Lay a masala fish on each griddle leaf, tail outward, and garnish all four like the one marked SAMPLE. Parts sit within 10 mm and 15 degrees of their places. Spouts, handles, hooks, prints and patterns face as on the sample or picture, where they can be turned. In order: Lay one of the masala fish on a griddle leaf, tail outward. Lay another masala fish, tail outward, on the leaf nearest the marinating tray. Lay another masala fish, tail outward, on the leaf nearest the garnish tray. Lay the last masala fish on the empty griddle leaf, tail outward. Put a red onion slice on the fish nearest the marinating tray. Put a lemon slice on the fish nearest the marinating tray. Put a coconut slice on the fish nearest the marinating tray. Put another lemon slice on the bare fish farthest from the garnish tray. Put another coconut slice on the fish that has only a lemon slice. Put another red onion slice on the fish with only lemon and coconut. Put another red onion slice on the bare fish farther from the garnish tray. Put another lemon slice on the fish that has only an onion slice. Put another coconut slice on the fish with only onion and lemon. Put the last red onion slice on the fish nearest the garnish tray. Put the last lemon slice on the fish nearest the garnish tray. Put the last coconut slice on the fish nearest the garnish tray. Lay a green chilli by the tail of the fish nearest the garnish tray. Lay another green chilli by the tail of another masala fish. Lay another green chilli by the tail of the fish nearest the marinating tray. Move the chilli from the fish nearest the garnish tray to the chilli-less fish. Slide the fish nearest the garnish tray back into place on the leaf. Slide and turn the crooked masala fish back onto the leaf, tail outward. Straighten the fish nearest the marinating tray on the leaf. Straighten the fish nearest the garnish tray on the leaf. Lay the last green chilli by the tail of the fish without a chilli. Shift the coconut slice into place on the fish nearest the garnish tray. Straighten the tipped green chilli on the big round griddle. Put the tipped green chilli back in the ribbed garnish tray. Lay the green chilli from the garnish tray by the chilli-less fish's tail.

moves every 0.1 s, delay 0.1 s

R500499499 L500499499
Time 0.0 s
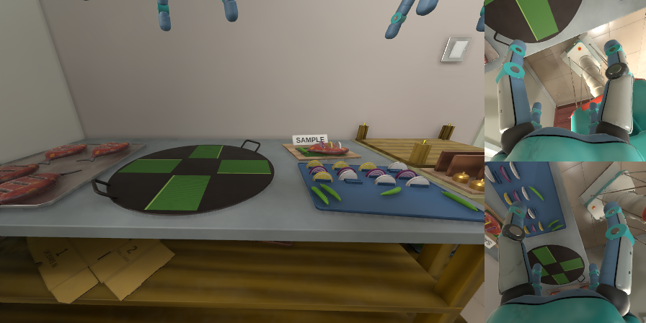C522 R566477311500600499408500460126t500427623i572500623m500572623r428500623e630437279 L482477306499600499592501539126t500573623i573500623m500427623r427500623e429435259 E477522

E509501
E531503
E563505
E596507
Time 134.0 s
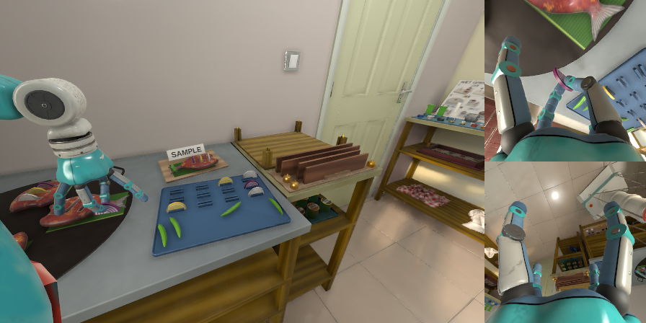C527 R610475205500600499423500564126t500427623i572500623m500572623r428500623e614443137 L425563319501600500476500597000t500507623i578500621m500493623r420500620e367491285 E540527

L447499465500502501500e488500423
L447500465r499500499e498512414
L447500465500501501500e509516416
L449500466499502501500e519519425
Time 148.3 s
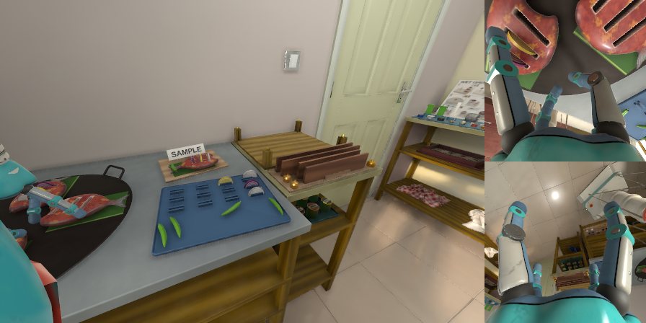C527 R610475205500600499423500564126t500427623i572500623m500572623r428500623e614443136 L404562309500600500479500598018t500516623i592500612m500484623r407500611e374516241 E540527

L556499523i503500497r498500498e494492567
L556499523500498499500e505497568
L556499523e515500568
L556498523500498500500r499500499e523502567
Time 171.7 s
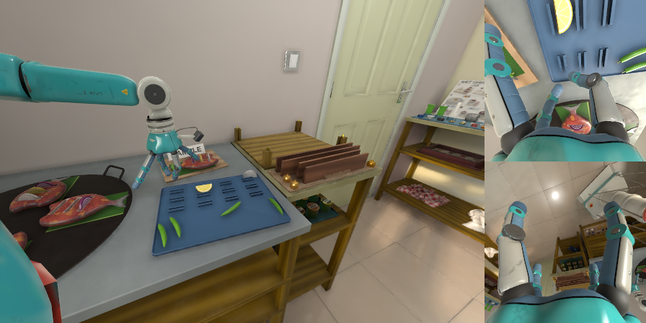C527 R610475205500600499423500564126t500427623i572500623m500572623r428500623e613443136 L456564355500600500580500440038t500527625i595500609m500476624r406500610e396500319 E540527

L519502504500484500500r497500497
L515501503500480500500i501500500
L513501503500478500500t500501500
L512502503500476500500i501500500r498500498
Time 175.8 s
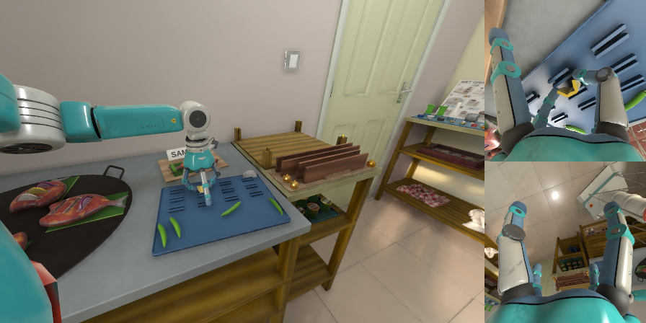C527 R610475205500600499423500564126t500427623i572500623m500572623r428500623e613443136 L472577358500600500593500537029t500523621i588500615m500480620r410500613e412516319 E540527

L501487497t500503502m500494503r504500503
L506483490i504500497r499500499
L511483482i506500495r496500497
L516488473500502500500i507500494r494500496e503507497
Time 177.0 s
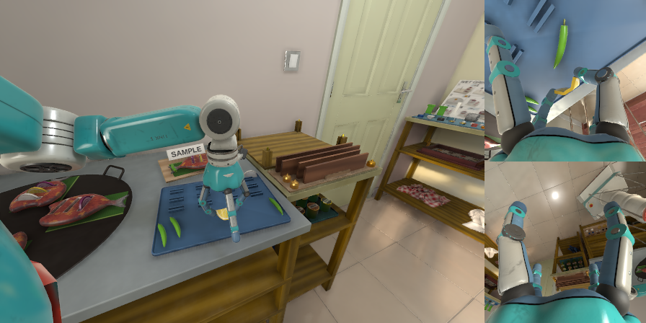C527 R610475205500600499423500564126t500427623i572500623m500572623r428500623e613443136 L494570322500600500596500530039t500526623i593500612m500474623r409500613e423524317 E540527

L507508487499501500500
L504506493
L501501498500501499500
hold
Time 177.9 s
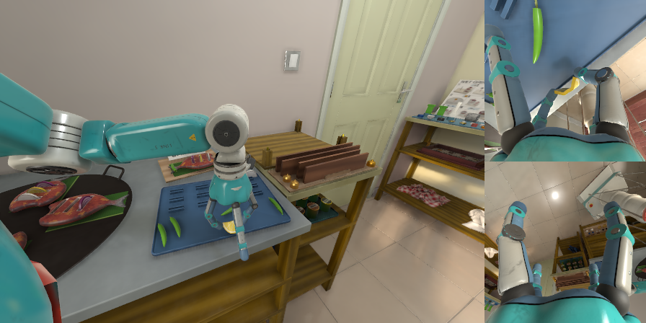C527 R610475205500600499423500564126t500427623i572500623m500572623r428500623e613443136 L496573319500600499596500528039t500526623i593500612m500474623r409500613e424525317 E540527

L500505500501499500500
L500505499
L500504499500500500500
L499504500
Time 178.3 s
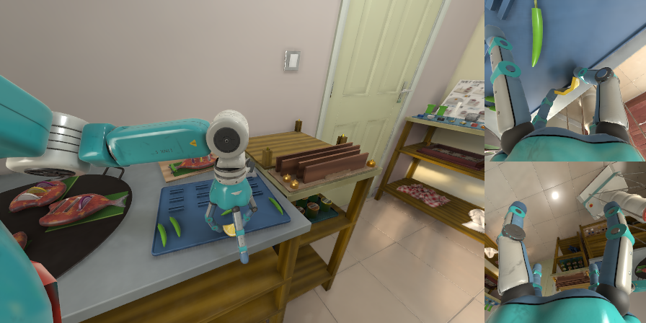C527 R610475205500600499423500564126t500427623i572500623m500572623r428500623e613443136 L497575319500600500596500529039t500526623i592500612m500474623r409500613e424526316 E540527

L499503500
hold
L500500499
hold
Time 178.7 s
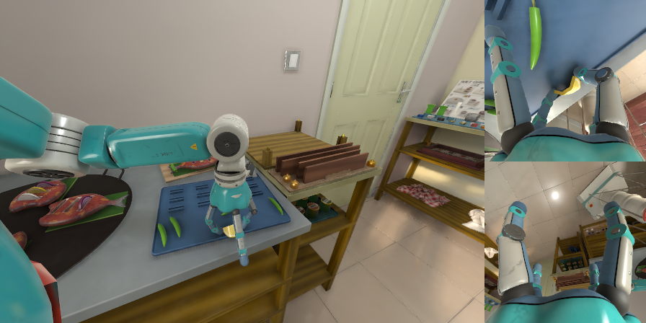C527 R610475205500600499423500564126t500427623i572500623m500572623r428500623e613443136 L496577319500600500596500529039t500526623i592500612m500474623r409500613e424526316 E540527

L500499500
hold
hold
hold
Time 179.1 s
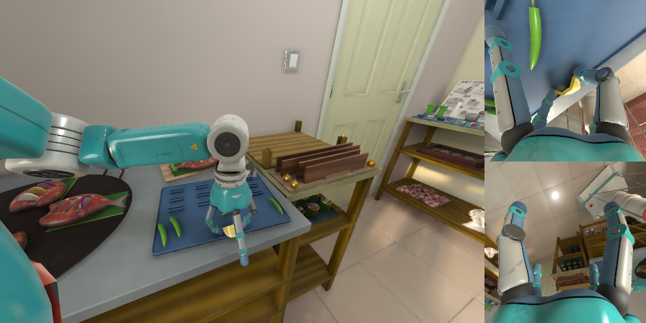C527 R610475205500600499423500564126t500427623i572500623m500572623r428500623e613443136 L497577319500600500596500529039t500525623i592500612m500474623r409500613e424526316 E540527

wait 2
L500499499r496500497
Li501500499r498500498
L500499499500500501500i501500500m500499500r501500500
Lt500502500m500498500r501500501
L500499499t500504500i501500499m500497500
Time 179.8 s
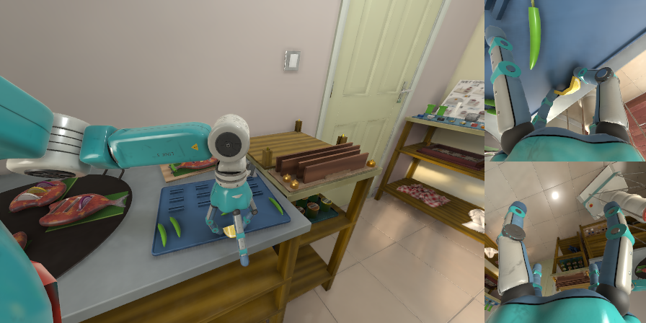C527 R610475205500600499423500564126t500427623i572500623m500572623r428500623e613443136 L497577319500600500596500529039t500525623i591500613m500473623r411500614e424526316 E540527

Lt500505500m500496500
Lt500509500i502500499m500493500r496500497
Lt500509500i503500498m500492500r496500496
Lt500508500i503500497m500495500r496500496
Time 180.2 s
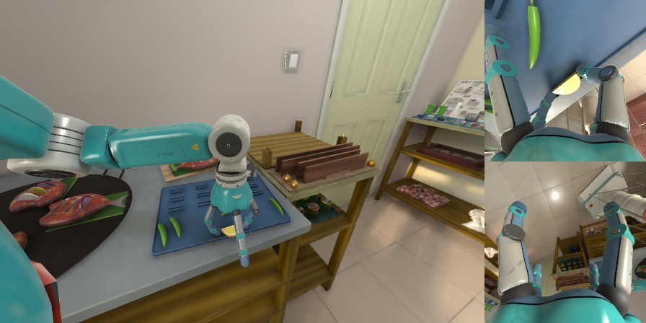C527 R610475205500600499423500564126t500427623i572500623m500572623r428500623e613443136 L497577319499600500596501529051t500532623i593500611m500468623r409500613e425526316 E540527

Lt500506500i502500498m500498500
Lt500501500i502500498
Lt500497500m500504500r495500496
L499498500t500492499i497500502m500509498r497500498
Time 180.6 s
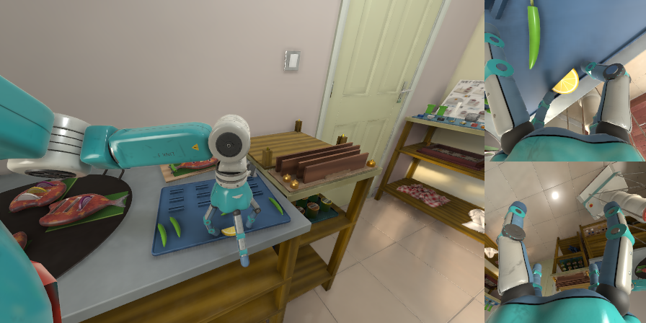C527 R610475205500600499423500564126t500427623i572500623m500572623r428500623e613443136 L497577319499600500596501529061t500538623i595500609m500464623r409500613e425526316 E540527

L499494499t500491498i495500504m500512497r501500501
L500489499500499499500t500491498i495500504m500511497r505500504
L500486500500493499500t500493499i495500504m500509498r506500505
L500488500500490500500t500497502i505500496m500500503r496500496
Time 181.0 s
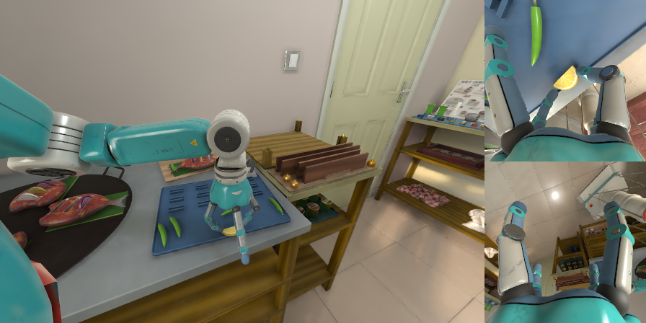C527 R610475205500600499423500564126t500427623i572500623m500572623r428500623e613443136 L497574319500600500595500531039t500528621i591500612m500476620r409500613e424526316 E540527

L500494499500494500500t500500502m500499503
L500498499500498500500t500499502m500499503r493500494
Lm500499501
Lt500500501m500501500
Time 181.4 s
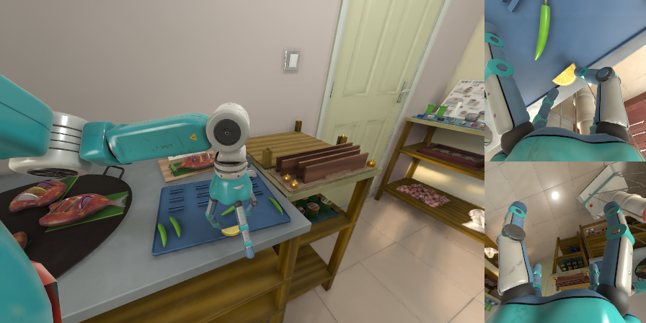C527 R610475205500600499423500564126t500427623i572500623m500572623r428500623e613443136 L497572319500600500592500538037t500526623i596500609m500476623r407500612e425526316 E540527

L500499500500492500500t500498499m500503499e500496504
L500499499500480500500t500495498i498500502m500509497r500500499e500497503
L500499499501466500500t500498499i499500500m500501499r499500499e500500500
L501499499501455500500t500496499i498500502m500505498r499500499e501502498
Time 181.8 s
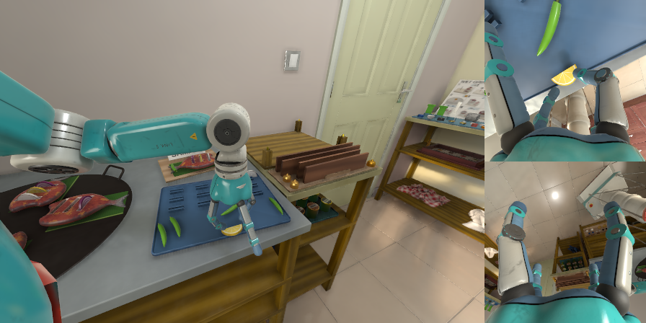C527 R610475205500600499423500564126t500427623i572500623m500572623r428500623e613443136 L497572318500600500582500557030t500523622i596500609m500480622r406500610e425525317 E540527

L501499498500449499500t500501501i500500499m500496501e501502498
L501500498500447499500i503500498r497500497e500500500
L501500499500449500500m500496502r497500497e501499502
L501501499500452500500e502502499
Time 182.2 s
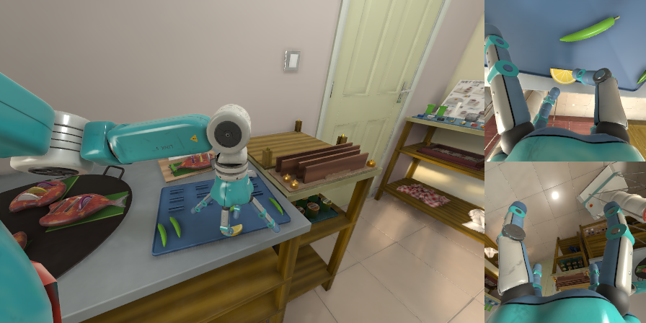C527 R610475205500600499423500564126t500427623i572500623m500572623r428500623e613443136 L497572318500600500519500598031t500523623i595500610m500478622r406500611e425526317 E540527

L500501499500461500500i501500499e501502498
L500501499500471500500e500499500
L500500499500483500500
hold
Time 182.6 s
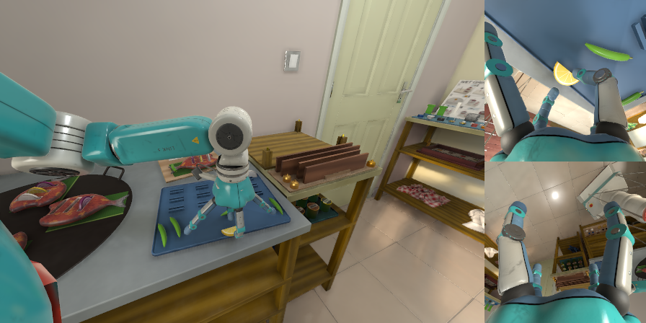C527 R610475205500600499423500564126t500427623i572500623m500572623r428500623e613443136 L498574318500600500465500594033t500523623i597500608m500477623r406500611e425526316 E540527

hold
L499502499505500501500
L499506498508500503500e503498503
L499508498505500502500e503495506
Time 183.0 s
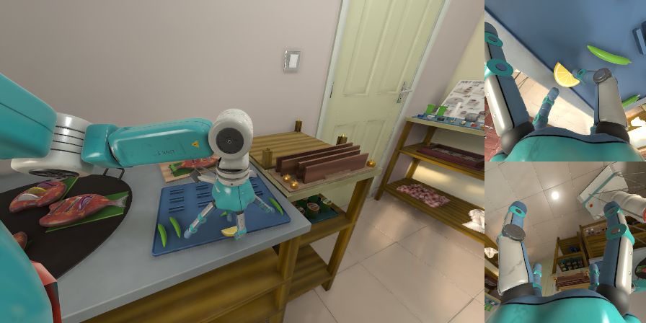C527 R610475205500600499423500564126t500427623i572500623m500572623r428500623e613443136 L497575317499600504464496593033t500523623i596500608m500477623r406500611e426526316 E540527

L499507500502500501500e500496505
L499504500e500498502
hold
hold
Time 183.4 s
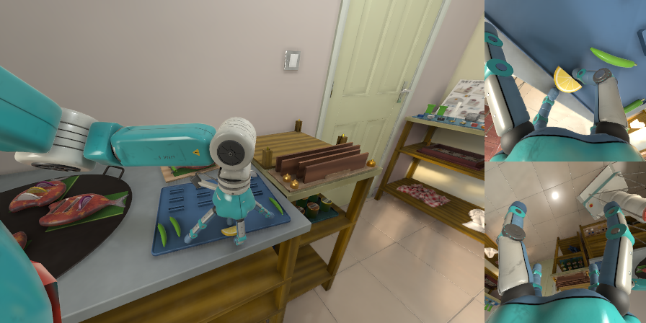C527 R610475205500600499423500564126t500427623i572500623m500572623r428500623e613443136 L497577317497600507465492593033t500523623i596500608m500477623r406500611e426524318 E540527

hold
Lt500499500m500503499
L500499500501500500500t500496498i498500502m500508497r499500499
Lt500499500i499500500m500502499r497500498
L500499499t500497499i498500502m500505498r498500498
Lt500494498i496500504m500508497r501500501
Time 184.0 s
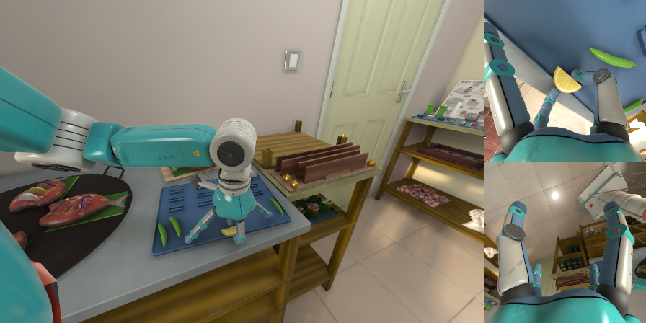C527 R610475205500600499423500564126t500427623i572500623m500572623r428500623e613443136 L497577317497600508465491593026t500521622i596500609m500481622r407500611e426524318 E540527

Lt500499501i501500499m500499502r498500498
Lt500500501i501500499m500499501r499500499
L499499500499500500500t500498499i499500500m500503499r501500500
L498498502495500498500i495500504r503500502
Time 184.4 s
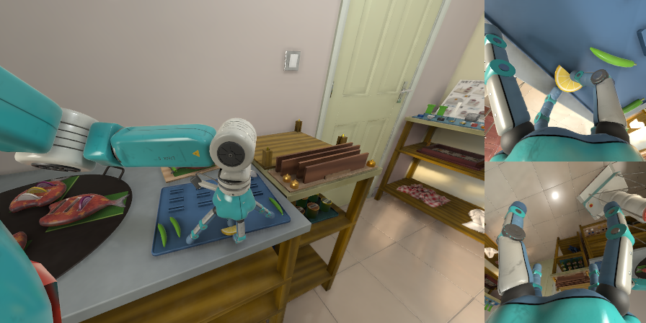C527 R610475205500600499423500564126t500427623i572500623m500572623r428500623e613443136 L497577317497600508465491593024t500519622i595500610m500482622r406500610e426524318 E540527

L498497503491500496500t500496499m500506498r503500502
L499497502493500497500t500496499i495500504m500505498r502500501
L499498501t500496499i495500504m500505498r501500501
Lt500495498i494500504m500506497r501500501
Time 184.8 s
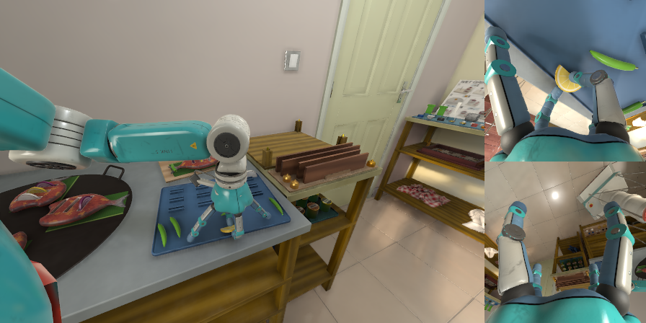C527 R610475205500600499423500564126t500427623i572500623m500572623r428500623e613443136 L497577318501600499464501593016t500516621i589500614m500486620r413500616e424523318 E540527

Li494500504
Li494500504r501500501
Li494500503m500504499
hold
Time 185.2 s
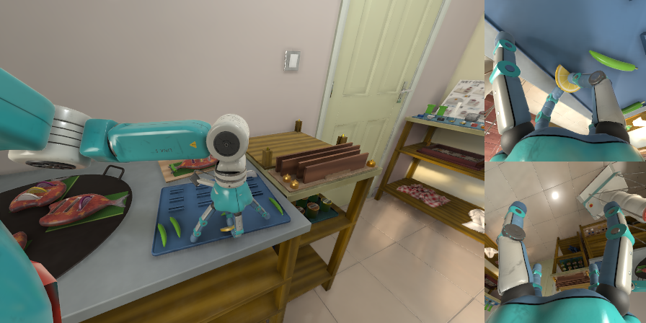C527 R610475205500600499423500564126t500427623i572500623m500572623r428500623e613443136 L497577318501600499464501593012t500514621i584500618m500489619r414500617e424523318 E540527

L499500499t500496499r501500501
Li496500502
Li496500502
Lt500497499m500503500
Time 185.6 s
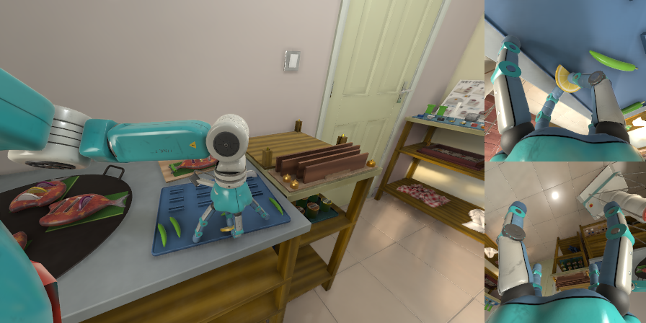C527 R610475205500600499423500564126t500427623i572500623m500572623r428500623e613443136 L497577318501600499464501593012t500514621i578500621m500489620r415500618e424523318 E540527

Lt500498499i499500500m500501500r499500499
L499500500t500496498i501500499m500504499
L499499502501500501500i501500500m500506498
L498498503t500495498
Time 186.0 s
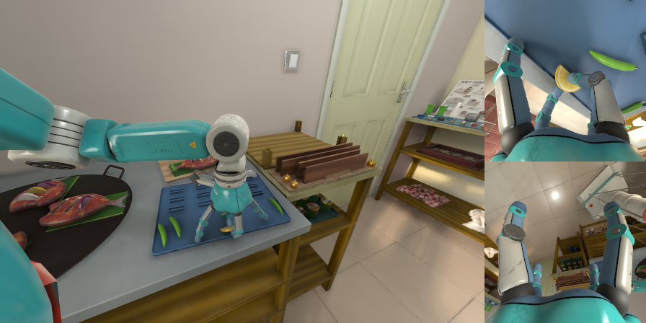C527 R610475205500600499423500564126t500427623i572500623m500572623r428500623e613443136 L497577318501600499464501593013t500514621i576500621m500488621r417500619e424523318 E540527

L498497503i499500501r497500498
L498496504m500505498
L499496504t500498500i499500500
L499497503m500503499
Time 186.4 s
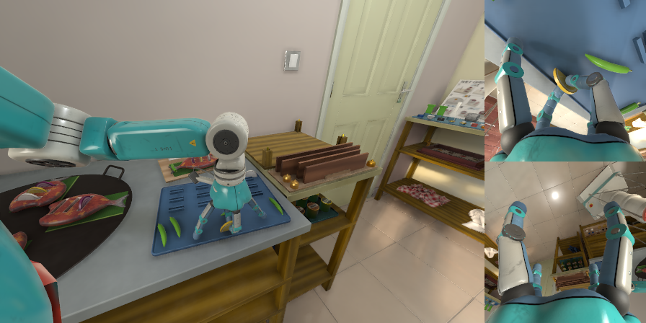C527 R610475205500600499423500564126t500427623i572500623m500572623r428500623e613443136 L496576320500600500464500593003t500510620i576500622m500493619r418500619e423522319 E540527

L498497503t500497499i499500500
L499497502m500503499
Lt500497499
Lt500497499
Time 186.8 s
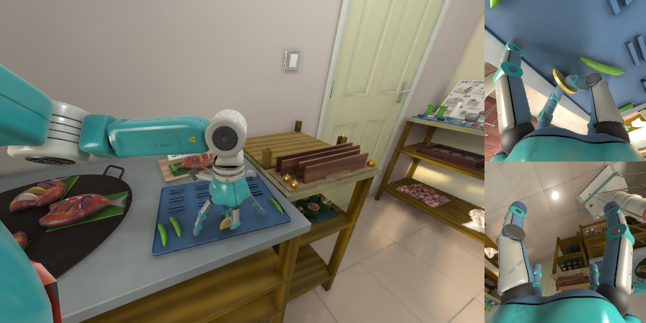C527 R610475205500600499423500564126t500427623i572500623m500572623r428500623e613443136 L495575321500600500464500593002t500509620i575500622m500494619r418500619e423522319 E540527

hold
Lm500504499
L499499500m500503499
Li501500500m500502500
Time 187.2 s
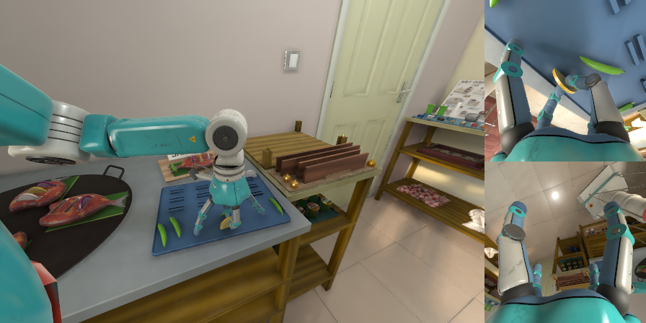C527 R610475205500600499423500564126t500427623i572500623m500572623r428500623e613443136 L495575321500600500464500593002t500509621i575500622m500494619r417500619e423522319 E540527

L499500500t500499500i503500499m500501500r497500498
L500501500t500500501i505500498m500499501r495500497
L500501499i507500496m500499501r494500496
Li508500495m500498501r493500495
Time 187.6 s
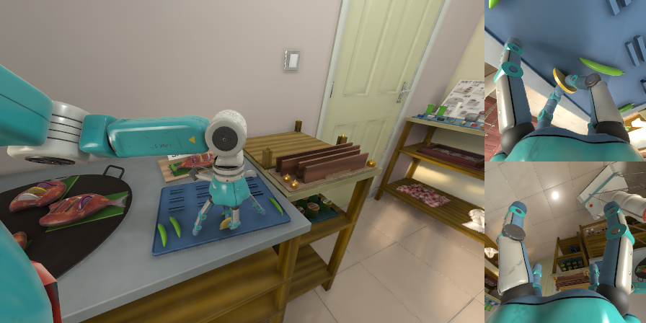C527 R610475205500600499423500564126t500427623i572500623m500572623r428500623e613443136 L495576321500600500464500593003t500510621i577500621m500493621r416500618e423522319 E540527

Li509500495m500498501r494500496
Lt500501501i508500495r495500496
Li506500496m500499501
Lt500502501i504500497m500498501r497500497
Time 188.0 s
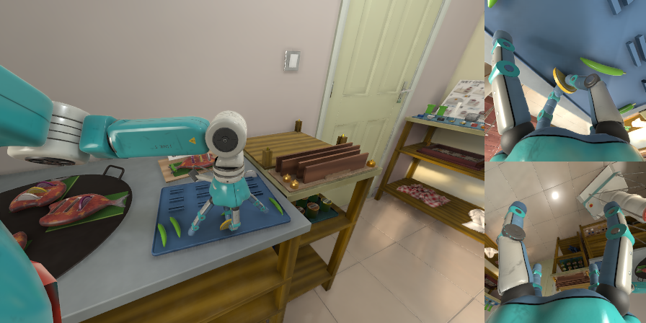C527 R610475205500600499423500564126t500427623i572500623m500572623r428500623e613443136 L495576321500600500464500593005t500510622i587500616m500491622r410500614e423522319 E540527

L500499500500500499500t500504500i506500495m500495501r496500497
L500498500t500505501i506500495m500494501r496500496
L499497499i505500496m500494501
L499496499
